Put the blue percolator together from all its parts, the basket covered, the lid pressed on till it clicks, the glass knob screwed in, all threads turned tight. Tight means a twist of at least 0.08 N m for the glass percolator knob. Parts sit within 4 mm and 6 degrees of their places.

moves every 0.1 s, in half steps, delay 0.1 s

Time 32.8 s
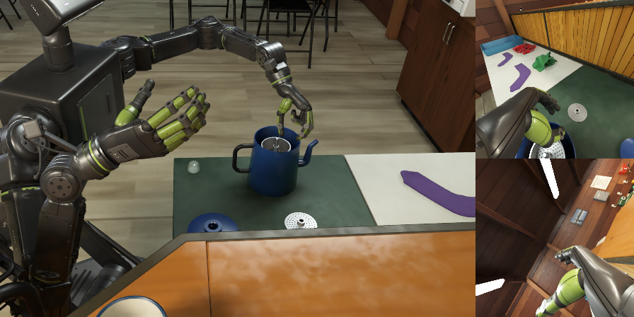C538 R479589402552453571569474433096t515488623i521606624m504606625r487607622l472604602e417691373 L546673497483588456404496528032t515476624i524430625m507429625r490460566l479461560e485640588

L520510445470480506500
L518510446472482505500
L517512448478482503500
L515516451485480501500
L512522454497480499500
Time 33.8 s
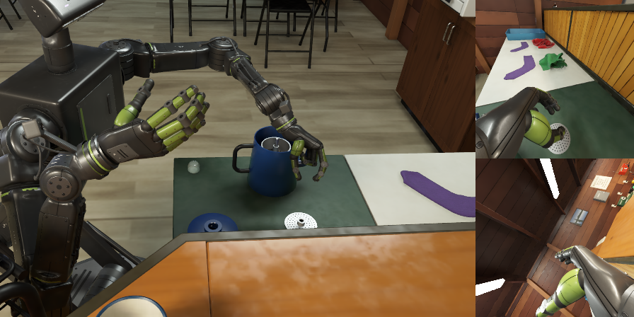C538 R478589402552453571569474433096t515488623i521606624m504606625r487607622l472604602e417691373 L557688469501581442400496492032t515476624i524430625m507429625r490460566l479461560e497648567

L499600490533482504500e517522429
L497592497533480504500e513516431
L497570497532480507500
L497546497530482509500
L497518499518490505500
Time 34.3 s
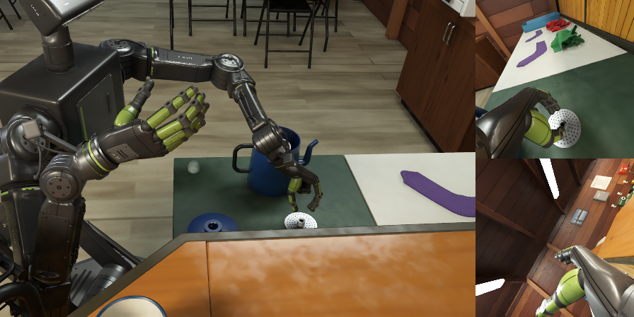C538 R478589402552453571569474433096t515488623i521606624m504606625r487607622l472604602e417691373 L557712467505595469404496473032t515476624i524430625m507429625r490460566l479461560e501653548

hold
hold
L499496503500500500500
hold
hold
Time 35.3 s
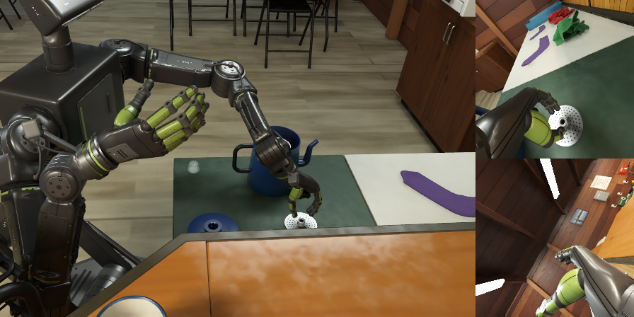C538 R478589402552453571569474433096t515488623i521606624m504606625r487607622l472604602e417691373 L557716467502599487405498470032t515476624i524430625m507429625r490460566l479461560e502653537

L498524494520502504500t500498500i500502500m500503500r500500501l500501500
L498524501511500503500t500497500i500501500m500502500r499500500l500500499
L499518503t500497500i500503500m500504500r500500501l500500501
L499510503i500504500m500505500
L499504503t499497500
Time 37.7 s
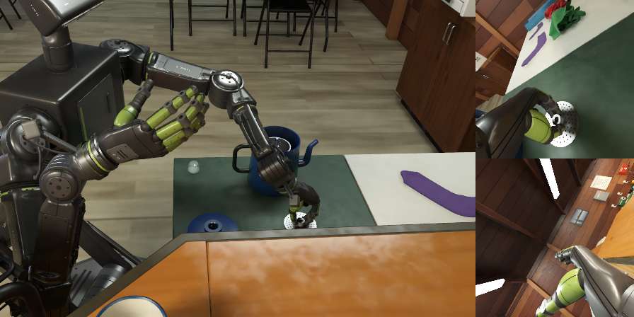C538 R478589402552453571569474433096t515488623i521606624m504606625r487607622l472604602e417691373 L557723466500600500405500470016t515470624i524440625m507439626r490459561l478460555e501656527

hold
L498482501499504498500
L498462501499510498500
L499430503500518500500e508458525
L497406505500524500500e509442533
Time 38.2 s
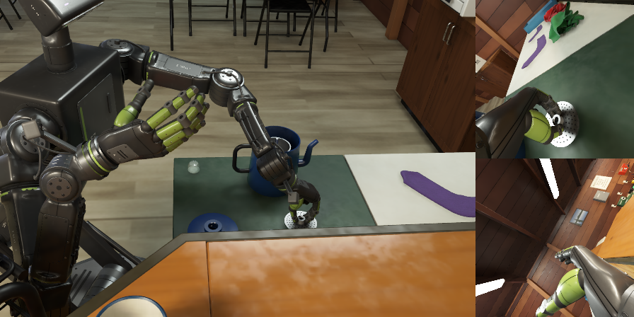C538 R478589402552453571569474433096t515488623i521606624m504606625r487607622l472604602e417691373 L557719466500600500404500474016t514470624i524440625m507439626r490459560l478460555e501654529

L496392512500530500500t500494499m499504498l500500499e507440546
Re499500503 L493390517500534500500r500499499e503444556
L490396527500536500500e498450564
L487404536498538501500e495456567
L480412555498536501500
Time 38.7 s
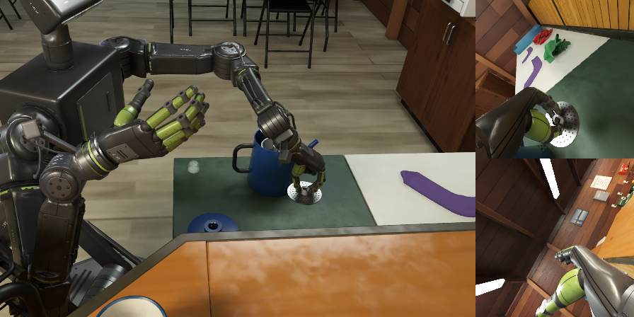C538 R478589402552453571569474433096t515488623i521606624m504606625r487607622l472604602e416691373 L556693469501600500400501502016t515470625i524440625m506439626r490458559l478460554e502639542

L471424573500534500500
L464448590500532500500
L461472601499530503500
L460488603499530503500e451504613
L460496603500530500500
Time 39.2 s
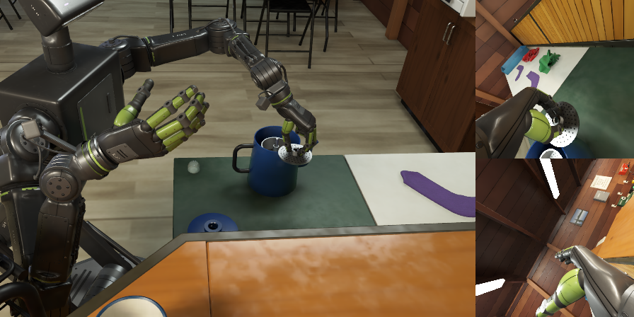C538 R478589402552453571569474433096t515488623i521606624m504606625r487607622l472604602e417691373 L548676489501600500406501533016t515470625i524440625m506439626r490458559l478460554e495634570

L462504595500526500500
L467510580501524502500
L479514551
L489516525500504500500
L496512508
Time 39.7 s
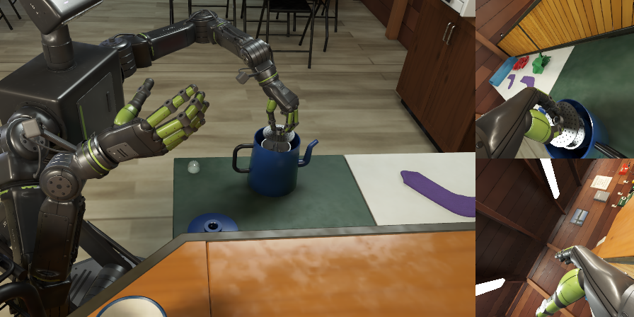C538 R478589402552453572569474433096t515488623i521606624m504606625r487607622l472604602e417691373 L540678512500600500415501553016t515470625i524440625m506439626r490458559l478460554e482637592

L498502501
hold
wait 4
L497498499
hold
hold
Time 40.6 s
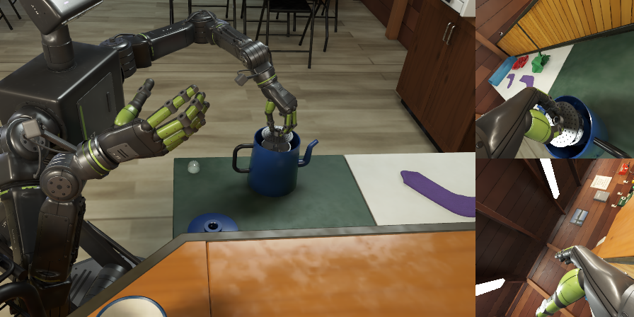C538 R478589402552453571569474433096t515488623i521606624m504606625r487607622l472604602e417691373 L539679512500600500415501553016t515470625i524440625m506439626r490458559l478460554e481638593

hold
L500500500501500504500
L504502499502500508500
L503506497502500508500t499494498i500501500l501499500
L501508497502500506500
L498508501
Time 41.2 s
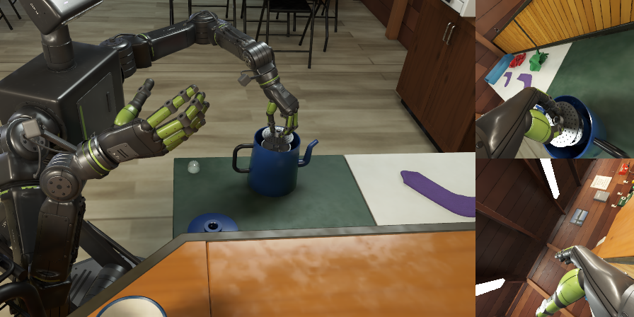C538 R478589402552453571569474433096t515488623i521606624m504606625r487607622l472604602e417691373 L540680512496600501415496553015t515470625i524440625m506439626r490458559l478460554e482638591

L498508501
L498510501
L498510501
L498508501
L498508501
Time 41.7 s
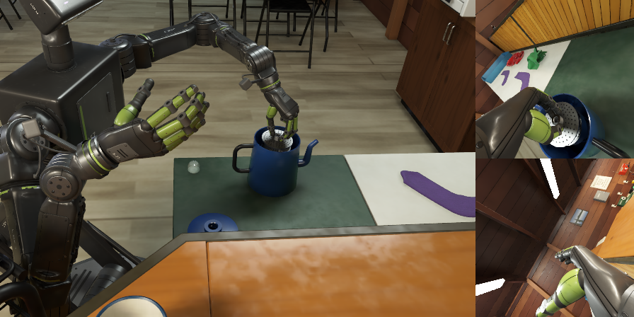C538 R478589402552453571569474433096t515488623i521606624m504606625r487607622l472604602e417691373 L540683512495600501415495553015t514470624i524440625m506439626r490458559l479459554e483639591

L498508501
L498508501
L498508501
L498510501
L498510501
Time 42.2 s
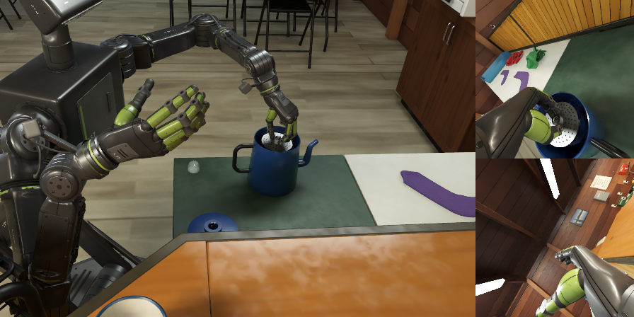C538 R478589402552453571569474433096t515488623i521606624m504606625r487607622l472604602e417691373 L540686512495600501415495553015t514470624i524440625m506439626r490458559l479459554e483640591

L498508501
L498504501
hold
hold
L498496501t500496500m500503499
L498494501t500499500m500501500
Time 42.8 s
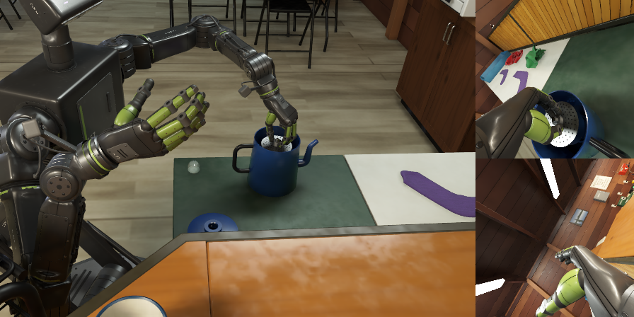C538 R478589402552453571569474433096t515488623i521606624m504606625r487607622l472604602e417691373 L540688512495600501415495553015t514470624i524440625m506439625r490458559l479459554e483641591

L498480501498500494500t500501500i500499500m500499500
L496460501495502491500t500500499
L496432499485502501500t500502500i500497500m500498500e487482513
L491418492473502513500t500504500i500495500m500496500e489478510
L472436467468502519500t500513500i500485500m500486500r500500502l500500502
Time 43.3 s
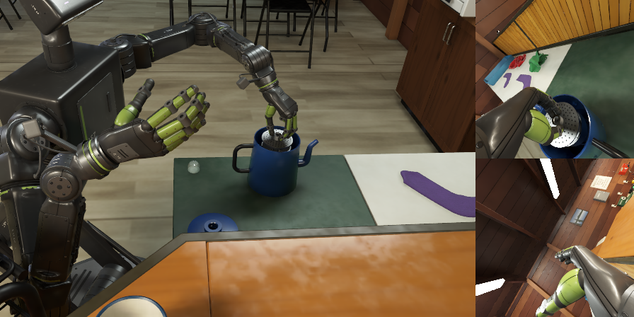C538 R478589402552453571569474433096t515488623i521606624m504606625r487607622l472604602e417691373 L540680512497600496416499554019t514472624i524439625m506437626r490458559l479459554e481639593

L450466438469504521500t501518500i500479501m500480500r500501504l500501504
L437492422469504521500t501514500i500483500r500501504
L433504419467504521500r500502503l501502503
L432510419467504521500r500501503l500501502
L432510419469504521500r500500502
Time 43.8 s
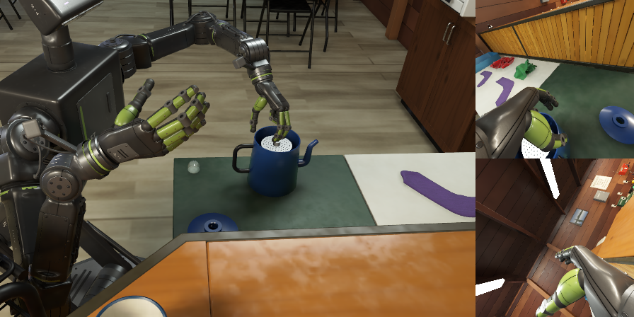C538 R478589402552453571569474433096t515488623i521606624m504606625r487607622l472604602e417691373 L526672495478592468418500557057t515489624i524417625m506417626r490459564l479461558e481639592

L432510419471504520500l500500501e515516482
L433512419473502519500r500500501e517514475
L433516417480502515500e525516469
L432522419487504511500e532516456
L436538426498504501500
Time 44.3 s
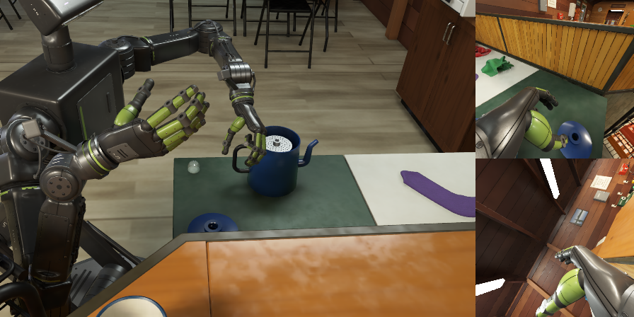C538 R478589402552453571569474433096t515488623i521606624m504606625r487607622l472604602e417691373 L509675474463577449419500559059t515490624i524417625m506416626r490460566l478461559e486644586

L443560435510504492500
L459580452520504485500
L474596471525504481500
L486598488529504478500
L492592496528504476500
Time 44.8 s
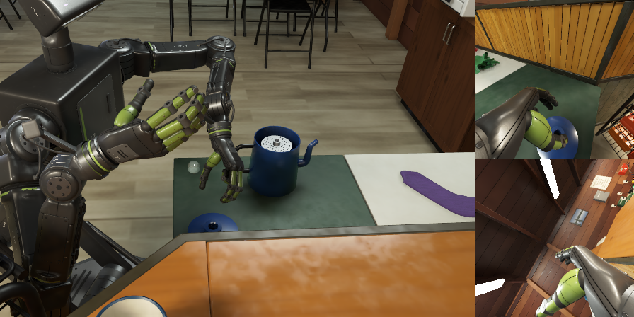C538 R478589402552453571569474433096t515488623i521606624m504606625r487607622l472604602e417691373 L495694457466584458422499562059t515490624i524417625m506416626r490460566l478461559e496651570

L495570497528504476500
L495544497528504476500e516498446
L497518499518502484500
hold
hold
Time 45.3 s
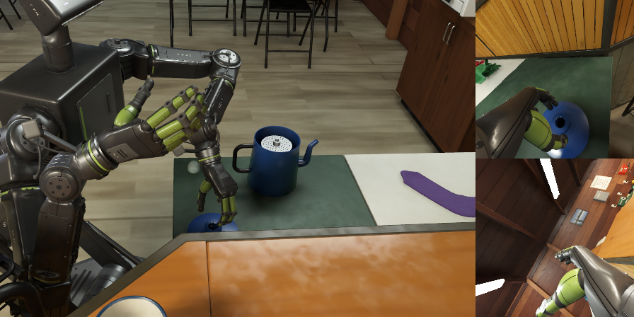C538 R478589402552453571569474433096t515488623i521606624m504606625r487607622l472604602e417691373 L495711456483596480424500565059t515490624i524417625m506416626r490460566l478461559e499654558

hold
hold
L499498503
hold
L499500503
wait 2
